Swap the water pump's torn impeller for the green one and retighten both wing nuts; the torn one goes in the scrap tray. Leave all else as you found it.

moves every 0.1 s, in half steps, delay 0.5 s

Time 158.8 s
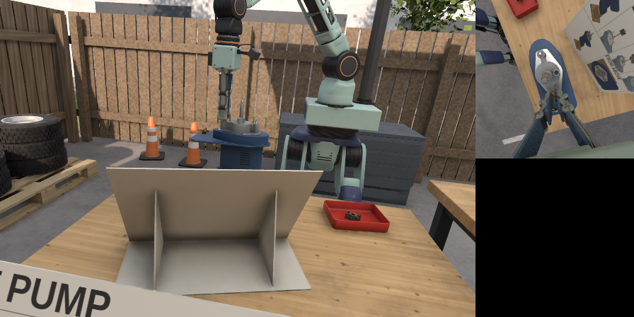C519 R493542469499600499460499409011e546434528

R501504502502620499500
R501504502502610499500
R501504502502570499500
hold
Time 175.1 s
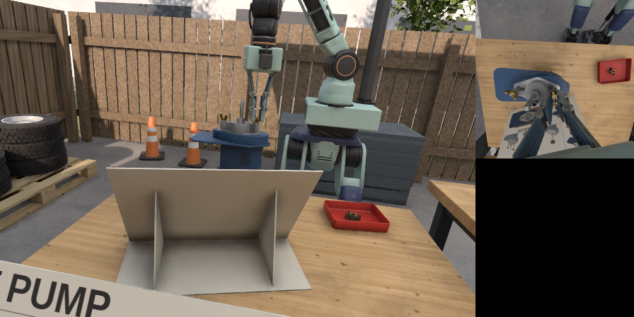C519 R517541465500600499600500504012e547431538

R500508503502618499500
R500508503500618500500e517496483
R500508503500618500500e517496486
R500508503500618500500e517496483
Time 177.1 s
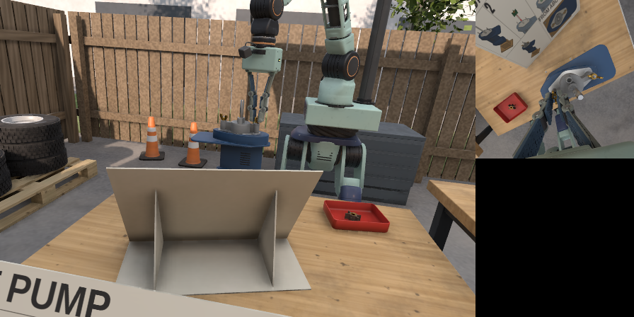C519 R517541465500600499407500537012e566425522

R500472497500466500500
R500474497500440500500
R500484500500416500500
R500494500500398500500
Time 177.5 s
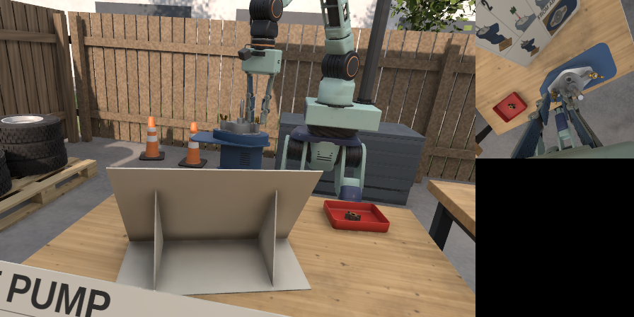C519 R517542466500600500407500537025e566425522

R500498500500386500500e483502517
R500500500500382500500
R498500501499382498500
R500500500499380498500
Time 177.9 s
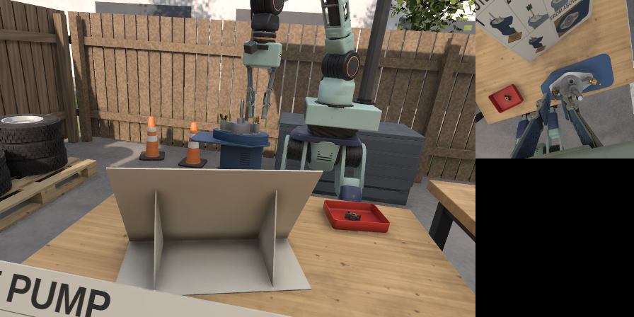C519 R517537465500600500400500504025e566424524

R500500500500382500500e480504517
R500500500500380500500
R500500500499380498500
R499500498499380498500
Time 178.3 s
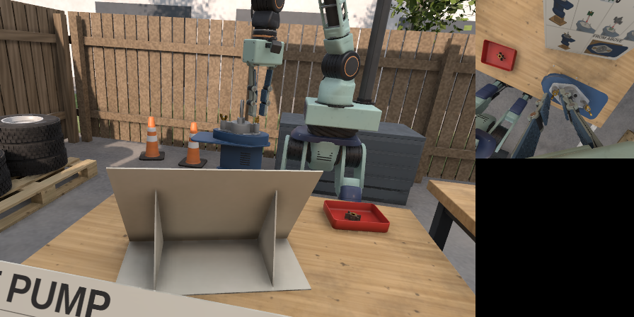C519 R517536465500600500423500436025e564424526

R500500500500380500500e476508517
R500500500500380500500
R500500500500382500500
R502502499500378500500e471514521
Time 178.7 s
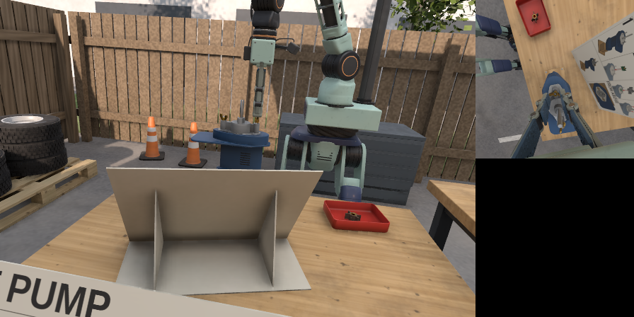C519 R517536465500600500513500401025e559425531

R502502499500378500500
R498500501500380500500
R500500500500382500500
R500500500499382498500e461524525
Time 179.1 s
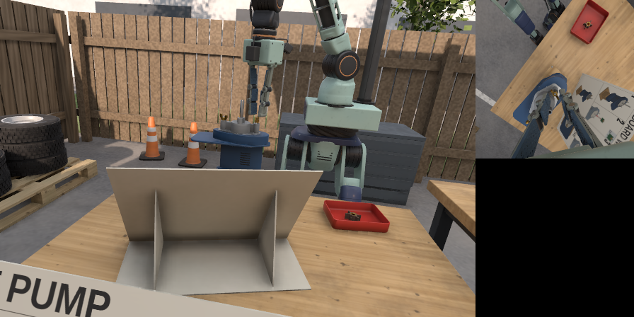C519 R517536465500600500579500438025e555427533

R500500500500380500500
R497500500500382500500
R502500499500378500500e457532523
R500500500500378500500
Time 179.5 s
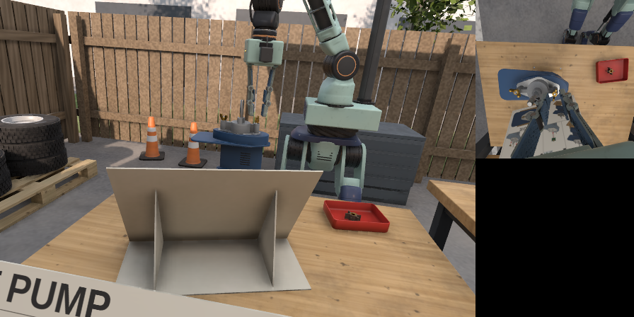C519 R517536465500600500594500534025e548430539

R498500501500382500500
R502500499500380500500e458540520
R502502499500384500500
R498506501500398500500
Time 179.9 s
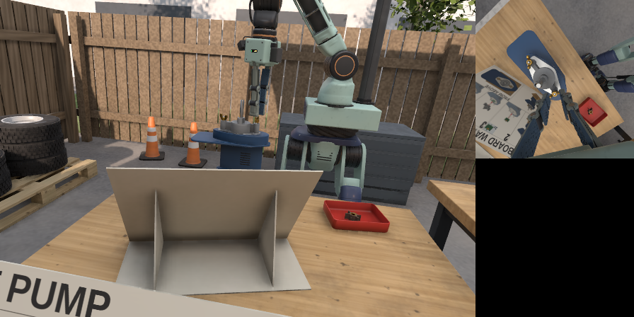C519 R517536465500600500543500590025e542434543

R500510500500414500500
R500520500500440500500
R500528500500462500500
R500522500500482500500
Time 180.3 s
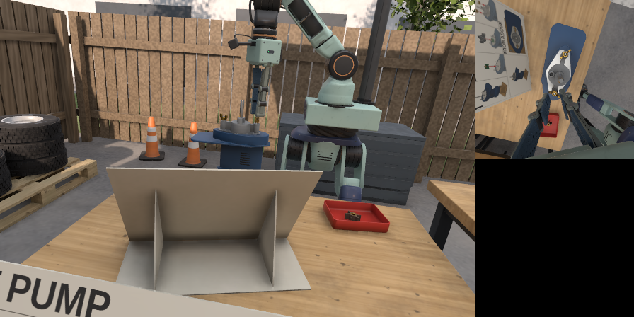C519 R517536465500600500455500589025e533442548

hold
hold
hold
R500500500500500500475
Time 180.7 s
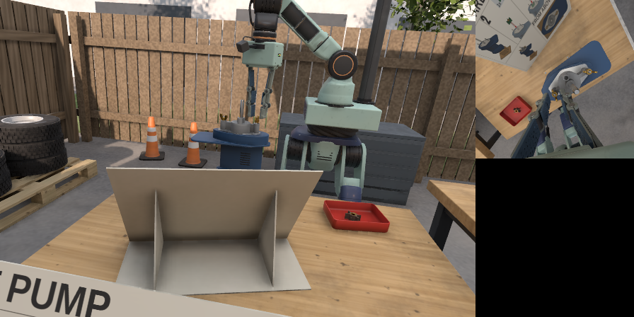C519 R517539465500600500409500541025e526450550

hold
hold
hold
hold
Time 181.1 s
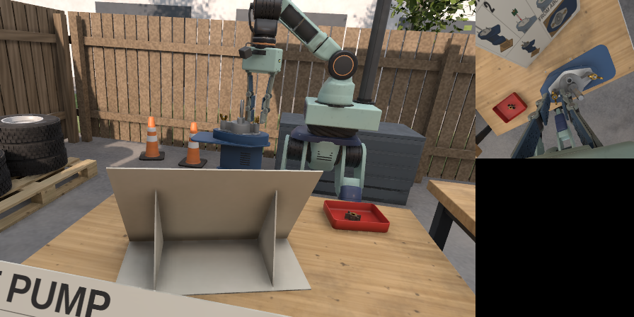C519 R517541465500600500407500537025e525451550

hold
R500500500500528500500e503496498
R500500500500574500500
R500500500500608500500
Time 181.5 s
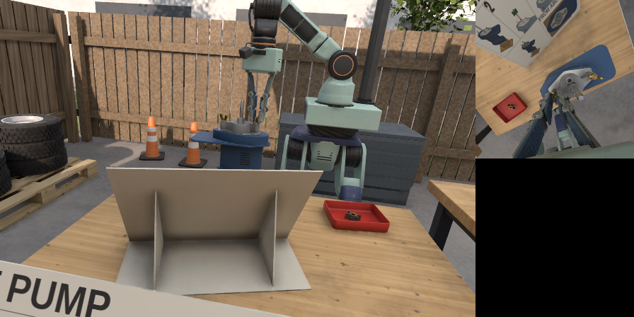C519 R517541465500600500407500537012e525451550

R500500500500618500500
R500500500500622500500e536462482
R500500500502622499500
R500500500502620499500
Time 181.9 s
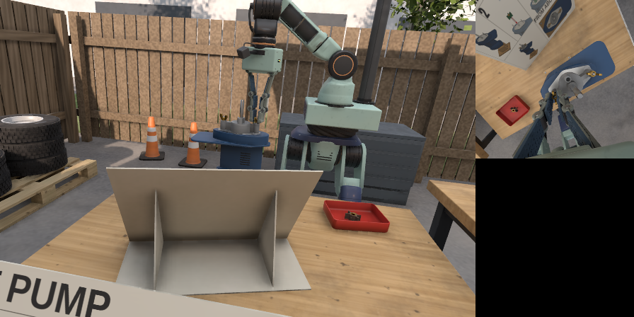C519 R517541465500600500420500560012e527449549

R501500502500620500500
R501500502501620502500e538470478
R501500502503618500500
R501500502502620499500
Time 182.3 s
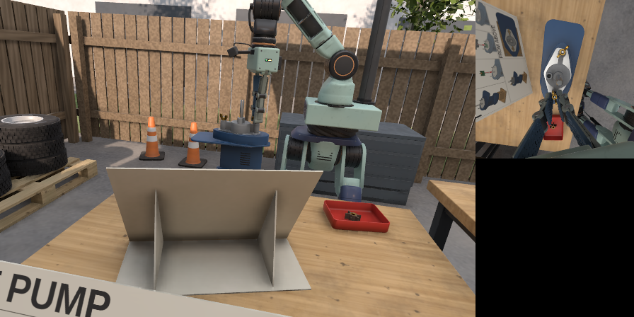C519 R517541465500600500496500600012e535440545

R501502502502620499500
R501502502503620500500e530482476
R501502502503618500500
R501502502502618499500
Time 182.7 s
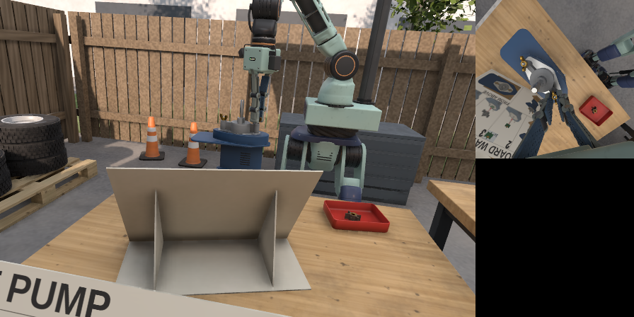C519 R517541465500600500567500574011e541435541

R501502502502620499500
R501502502502618499500e523492481
R501502502502618499500
R501502502502618499500
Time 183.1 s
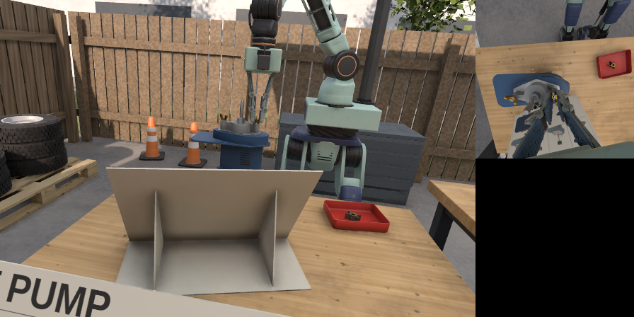C519 R517541465500600500598500482011e550429535

R501502502501620502500e520494483
R501502502501622502500
R501502502502620499500
R501502502502620499500
